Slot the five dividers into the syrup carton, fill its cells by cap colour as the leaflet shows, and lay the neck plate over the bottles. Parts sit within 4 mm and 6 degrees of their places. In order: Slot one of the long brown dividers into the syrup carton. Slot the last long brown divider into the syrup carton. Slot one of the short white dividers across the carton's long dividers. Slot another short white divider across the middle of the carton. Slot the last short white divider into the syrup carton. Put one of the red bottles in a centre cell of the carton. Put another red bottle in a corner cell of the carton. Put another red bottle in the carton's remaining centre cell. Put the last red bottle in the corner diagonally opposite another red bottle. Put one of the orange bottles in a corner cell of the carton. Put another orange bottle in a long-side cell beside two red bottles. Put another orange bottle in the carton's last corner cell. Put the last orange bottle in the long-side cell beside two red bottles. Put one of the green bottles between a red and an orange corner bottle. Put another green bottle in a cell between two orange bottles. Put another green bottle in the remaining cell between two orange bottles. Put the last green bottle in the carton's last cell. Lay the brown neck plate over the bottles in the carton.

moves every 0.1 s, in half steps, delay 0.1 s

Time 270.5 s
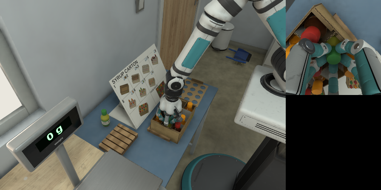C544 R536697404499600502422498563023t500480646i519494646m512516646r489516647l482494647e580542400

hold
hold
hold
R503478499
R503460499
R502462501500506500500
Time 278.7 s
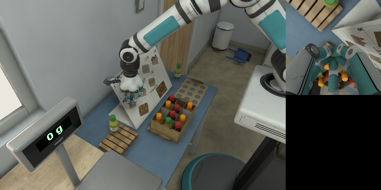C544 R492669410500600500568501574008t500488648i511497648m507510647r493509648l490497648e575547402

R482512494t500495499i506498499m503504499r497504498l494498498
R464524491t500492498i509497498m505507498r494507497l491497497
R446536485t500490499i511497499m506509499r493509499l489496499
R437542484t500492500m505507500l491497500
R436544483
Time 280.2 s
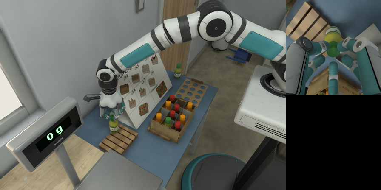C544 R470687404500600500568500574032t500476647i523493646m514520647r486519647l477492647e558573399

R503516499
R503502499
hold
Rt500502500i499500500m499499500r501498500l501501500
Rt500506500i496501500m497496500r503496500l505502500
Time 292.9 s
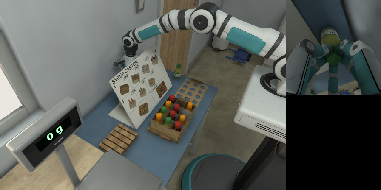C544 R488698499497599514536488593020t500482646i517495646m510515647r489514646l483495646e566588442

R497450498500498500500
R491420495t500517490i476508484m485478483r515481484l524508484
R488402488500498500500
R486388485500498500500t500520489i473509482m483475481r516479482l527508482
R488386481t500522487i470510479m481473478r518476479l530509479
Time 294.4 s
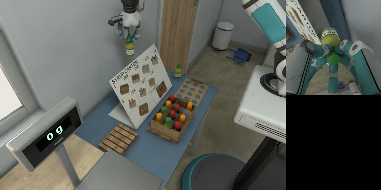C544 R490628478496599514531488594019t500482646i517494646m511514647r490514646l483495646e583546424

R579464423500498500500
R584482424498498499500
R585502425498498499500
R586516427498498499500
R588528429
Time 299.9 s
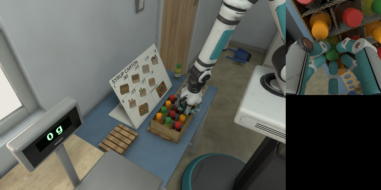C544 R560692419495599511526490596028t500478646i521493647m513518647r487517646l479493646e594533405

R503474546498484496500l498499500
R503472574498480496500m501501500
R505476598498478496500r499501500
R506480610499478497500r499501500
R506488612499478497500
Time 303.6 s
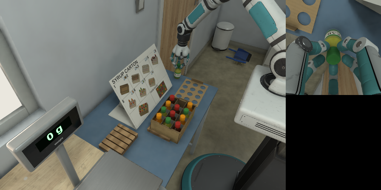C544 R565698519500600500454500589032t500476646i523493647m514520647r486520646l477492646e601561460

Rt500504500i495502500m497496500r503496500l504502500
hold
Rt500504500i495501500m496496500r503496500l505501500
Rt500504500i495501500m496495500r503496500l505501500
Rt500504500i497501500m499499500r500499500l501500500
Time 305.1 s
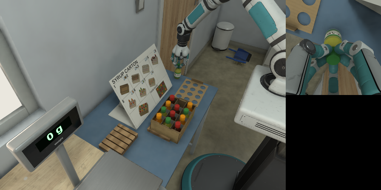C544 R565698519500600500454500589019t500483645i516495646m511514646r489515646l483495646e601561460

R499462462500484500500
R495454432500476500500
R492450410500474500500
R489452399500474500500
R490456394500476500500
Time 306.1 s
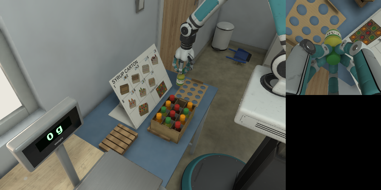C544 R561678476500600500424500565019t500483645i516495646m510514646r489515646l483495646e604536433

R489476392498476499500
R486480392498476499500
R487486391499474502500
R487492395499474502500
R491500416497478501500
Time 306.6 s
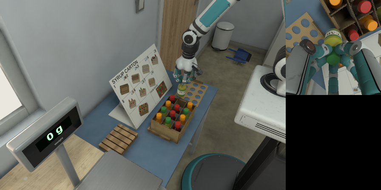C544 R558673447500600501411500545019t500483645i516495646m510514646r489515646l483495646e608528416

R493504440497482501500
R498504471498490499500
R501500491
hold
hold
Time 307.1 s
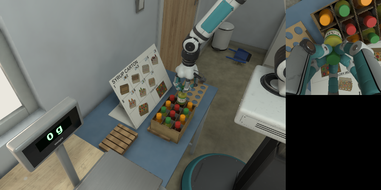C544 R556674436501600500407501536019t500483645i516495646m510514646r489515646l483495646e608527411

R502498501499500502500
hold
R503506502501500503500
R504516500
R504522500501500503500
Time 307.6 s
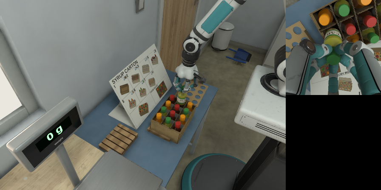C544 R556675436499600500407499536019t500483645i516495646m510514646r489515646l483495646e607527411

R502526501
R502542501
R502558501
R504564500
R504558500
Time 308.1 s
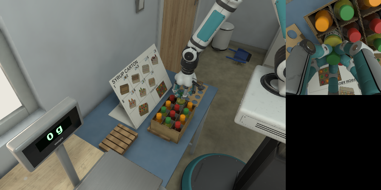C544 R556687436499600500407499536019t500483645i516495646m510514646r489515646l483495646e599532415

R504544500
R503530499t500515491i477507485m485480484r515480485l523508485
R503514499t500505498i492503496m494493496r505493496l508503496
R502504501t500499500i501500500m500501500r500500501l500500501
Rr500501500l499500500
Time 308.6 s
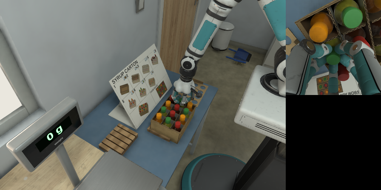C544 R556697436498600500407499536021t500482646i517495646m511515647r489515646l482494646e590539420

Rm500500499r500500499
Rt500500499i500500499m500500499r500500499l499500499
Rt500499499i501500499m500500499r499500499
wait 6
R505498503
hold
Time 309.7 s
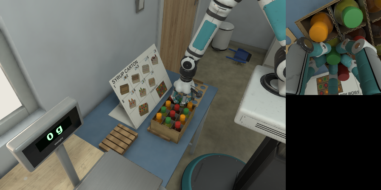C544 R556697436498600500407498536025t500480645i519494646m512517646r487517646l480494646e590539420

hold
hold
R503482499
R502468501
R502462501
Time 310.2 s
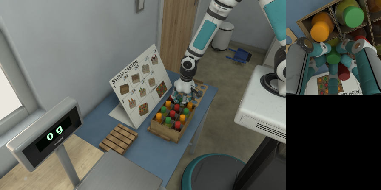C544 R556696436499600500407499536025t500480645i519494646m512517646r487517646l480494646e591538420

R504468500m501501500r500501500
Rt500499501i501499500l499499500
R502494501i502499501r500501501
Rt500498502
Rt500499501
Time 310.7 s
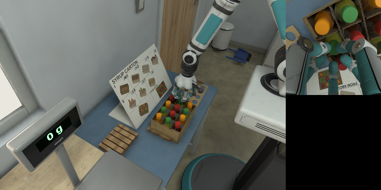C544 R557690436498600500407498536027t500479646i520494646m513517646r487517646l480493646e596534417

Rt500499501i501499501m501501501r499501500l499500501
Rt500490503i513495505m506509504r494508503l487496505
Rt500468507i544486506m519526507r481526507l455485506
Rt500446503i574476493m530542504r469542504l434479498
Rt500446497i573476481m533546497r467546497l424475480
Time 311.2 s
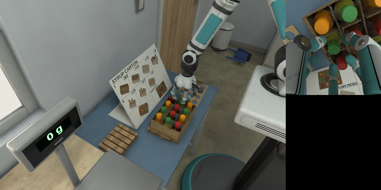C544 R556690436498600500407498536066t500458653i546485653m523532652r476533652l454485653e596534417

Rt500463493i548484480m524533493r476533493
Rt500481495
Ri511497492l490497492
Rt500497499i508498494l496499496
R504498500500498500500t500503500m500499500r501499500l497499497
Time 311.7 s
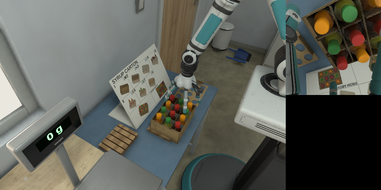C544 R556690436498600500407498536158t500409647i609465633m552572647r447572647l390464632e596534417

R505498503500494500500t500507500m497496500r503496500
R506498506500490500500t500510500m495493500r505493500
R511498513499484502500t500511500m494492500r506492500
R516498521499480502500t500509499m494492499r506492499
R521500528499478502500t500507499m494491499r506492499
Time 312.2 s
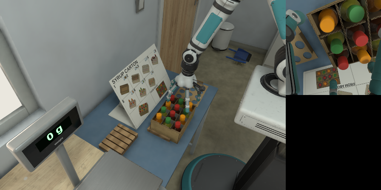C544 R558689438498600500404498527142t500421647i612464630m547564647r453564647l388463630e596534418

R525502533499476502500t500505500m494491500r506492500
R527502537499476502500t500505500m494491500r506492500
R528504539500476500500t500506500m493491500r506491500
R527506541500476500500t500508500m493491500r507491500
R529508542499476502500t500508500m493491500r507491500
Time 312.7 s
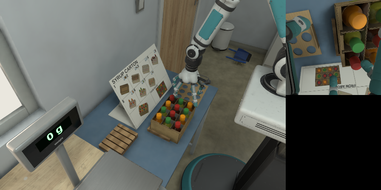C544 R564691448497600498400498505114t500431647i612464630m537551646r462552647l388463630e599535424

R530508543499478502500t500508500m493491500r507491500
R531510546499478502500t500508500m493490500r507490500
R531510546500476500500t500508500m493490500r507490500
R532512549500476500500t500508500m493490500r507490500
R532514549499476502500t500509500m493491500r507490500
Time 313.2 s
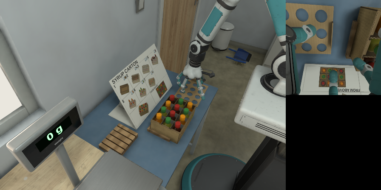C544 R571693460497600496402496483083t500443647i612464630m527537647r473538647l388463630e602537432

R532514549499476502500t500510500m493491500r507490500
R532514549499476502500t500511500m493491500r507490500
R532514549501476503500t500511500m493490500r507490500
R532516549501478503500t500511500m493490500r507490500
R531516550501478503500t500511500m493490500r507490500
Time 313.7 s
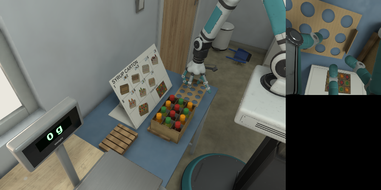C544 R579698473496600494408494461050t500459647i612464630m517524647r483524647l388463630e605541442

R531518550500476500500t500511500m493490500r507490500
R533518551500476500500t500512500m497495500r504495499
R532518549501476503500t500512500m497495499r504495499
R532518549501476503500t500511500
R529518549501476503500t500505499m498498499r501499499
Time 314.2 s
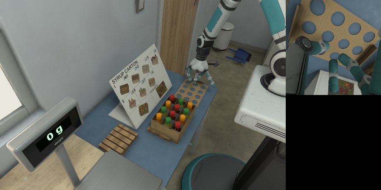C544 R587703487495600492419492442021t500477647i612464630m510513647r490513647l388463630e609547452

R530518548499478502500t500505497i499500501m495494497r504494497l502501501
R529518545499478502500t500501500i500499499m499500500r500499500l499500499
R528518544501476503500t500503501r500501501l499500499
R525516540501476503500
R523514536501478503500t500503499i502500498m499498499r502498499
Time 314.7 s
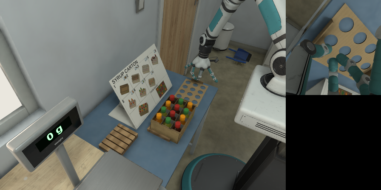C544 R594708499495599490434489426014t500483647i609464632m508511646r492511646l388464629e613555461

R516510528501478503500t500501500i502500498m501501500r499500500
R512508519501480503500t500501500
R507504511501486503500i502499498
R504502505501492503500i505498495m500501501
R502500501500496500500
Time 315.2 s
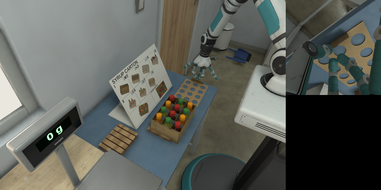C544 R597711506494599489447488416014t500485646i607465634m509512646r491511646l388464629e616559465

R501498498
hold
Ri502499498
hold
hold
Ri504499496
R500498496
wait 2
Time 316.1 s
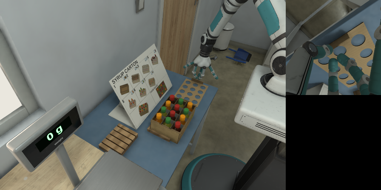C544 R597711506494599489448488415014t500485646i608465633m509513647r491512646l388464629e616559466

hold
R499508497502500501500
R499518495
R500526496502500501500
R501526498
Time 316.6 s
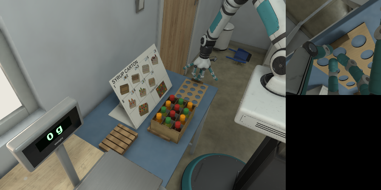C544 R597714505494599490448488415014t500485646i608465633m509513647r491512646l388464629e616560466

R502526497
R501522498
R501514498
hold
hold
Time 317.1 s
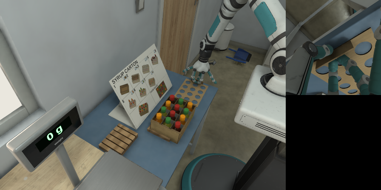C544 R597719505494599490448488415014t500485646i608465633m509513647r491512646l388464629e615565469

Rt500501500i505499496m499498500r501499500
Rt500505500m497495500r503497500
hold
Rt500505500i503499497m497495500r503496500
Rt500505500m496494501r503496500
Rt500505500m495494501r504496500
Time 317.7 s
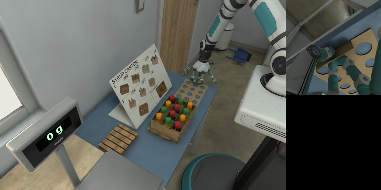C544 R597719505494599490448488415005t500490647i611464631m507508648r493509647l388464629e615565469

Rt500500499m496496501r505494502
Rt500506496i501499499m494494495r506494497l500500501
Rt500515490i499500501m490487489r510489489l504501503
Rt500523484i496501503m485481482r514484482l506502505
Rt500524483i493502506m484481482r514483482l508503507
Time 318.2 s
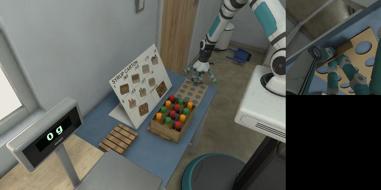C544 R597719505494599490448488415000t500492647i611464631m505505649r494506648l390464632e615565469

R501500498m484480485l506502504
Rt500522484i494502505l503501502
Ri495502504l502500501
hold
R501496498
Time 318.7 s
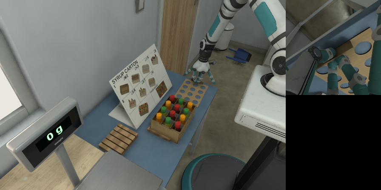C544 R597719505494599490448488415000t500492646i602467639m504505649r494506647l403468642e615565469

R498474496
R496448491
R491428483i499500501m485479483l496499498
R486422473
R483422465
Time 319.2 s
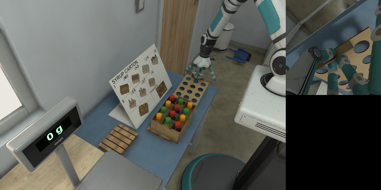C544 R595708503494599490448488415000t500493646i600467640m505505650r494506647l403468642e615558464

R481424461
R480428456r514483485l501500500
R476432449497500501500
R476440442l502501501
R473448436m485478482l504502502
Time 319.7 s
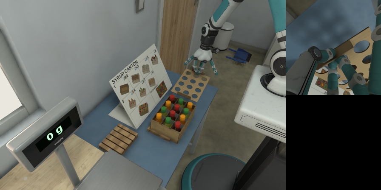C544 R589689491493599490448488415000t500493646i600467640m505505650r494506647l402468641e616542449

R471460430l505502503
R466470427497502501500
R463480425l504501502
R461488424
R458494425499500502500
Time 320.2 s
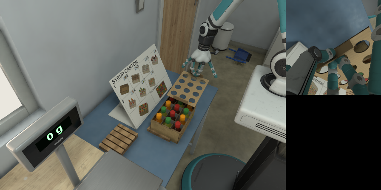C544 R580681472494599489448488416000t500493646i600467640m505505649r494506647l408470644e615533434

R457498426l502501501
R453500429
R452504431
R451508432
R452514435496500502500
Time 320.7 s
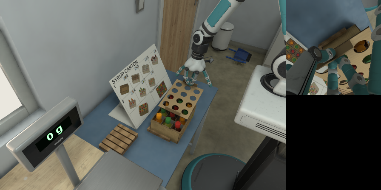C544 R568681453493599490447488416000t500493646i600467640m505505649r494506647l410471645e610530425

R462520450
R474522469t499522485r513484486l501500500
R490514485
hold
hold
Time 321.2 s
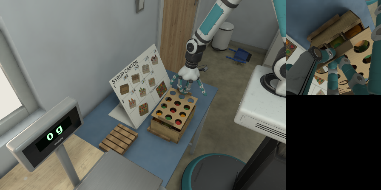C544 R560686443493599488448486416000t500493646i600467640m505505649r494506647l411471645e602533423

R502498501t499522485m485477482
hold
hold
R503498502
Rt499521485m484476481
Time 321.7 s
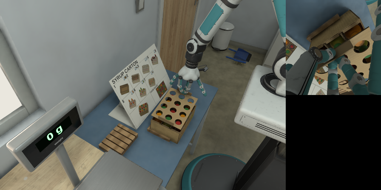C544 R560686443492599488448486416000t500493646i600467640m505505650r494506647l411471645e602533423

hold
hold
R502502501496500500500
R502506501493500500500
R503508502490502501500
R503510502490502501500
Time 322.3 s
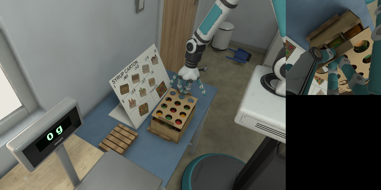C544 R560686443493599485448484416000t500493646i600467640m505505650r494506647l411471645e602534424

R503514502493500500500
R503516499
R503518499498500499500
R503518499t499522485m484476480r512484487
R502520501t499522485
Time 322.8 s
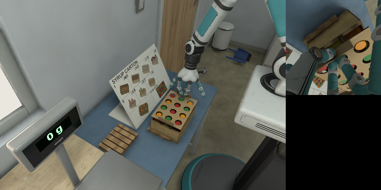C544 R561691443493598480447479418000t500493646i600467640m505505650r494506647l411471645e599537428

R502522501t499521485
R503524499t499521484
R504522500t499517489m488481486r510488490
R503514502t500506497m496493496r503496497
Rt500499500m500500499r500501500
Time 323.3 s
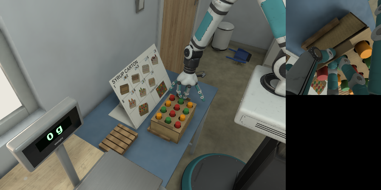C544 R561697443493598480447479418000t500493646i600467640m505505650r493506647l411471645e595541432

Rm501501498
Rt500499500m501501498r500500499
Rr500500499
Rt500497500m501502499r498502500
Rt500496500m501502499r498502500
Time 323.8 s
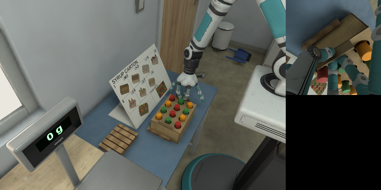C544 R561698443493598480447479418005t500491647i600467640m507508649r492508648l411471645e594541432

Rt500496499m501502499
Rt500499499i505499496m501502499r500501499l491497495
Rt500501500i507498495r501500499l487496492
Rt500501500i510497492l487496492
Ri508497493r501500500l488496492
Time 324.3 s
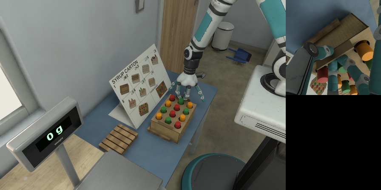C544 R561698443493598480447479418010t500487646i603467638m508510647r491510647l405469642e594541432

Ri506498494m499500500l491497494
Ri504499496r501500500l493498495
R503494499l494498495
R503478499l495498496
R502458501t500498501m501501500r499502500
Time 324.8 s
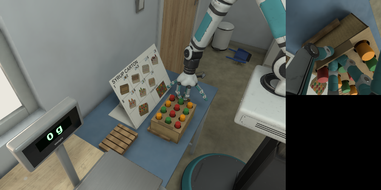C544 R561697443493598480447479418009t500488646i612464630m507510647r492510647l391465632e594541432

R507444508t500494501m503504500r497505500
R514436520t500491501m505507500r495507500
R526436538t500489500m507509500r494509500
R536442553t500489500m507509500r494509500
R535454551
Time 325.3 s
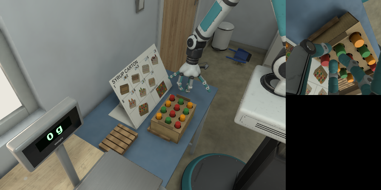C544 R563683447493598480447479418024t500479647i612464629m512516647r488516646l387463629e605533427

R529468538m503504500
R517484519
R506494506
hold
hold
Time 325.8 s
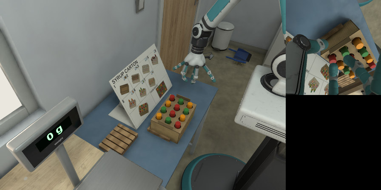C544 R569676456493598480447479418040t500472647i612464629m516522647r484522646l387463629e611530426

hold
hold
hold
hold
hold
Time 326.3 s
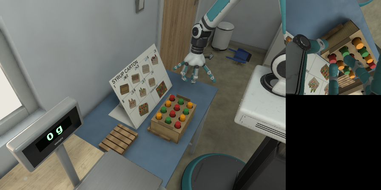C544 R569676456493598480447479418040t500472647i612464629m517523647r484522647l387463629e611530426

hold
hold
hold
hold
hold
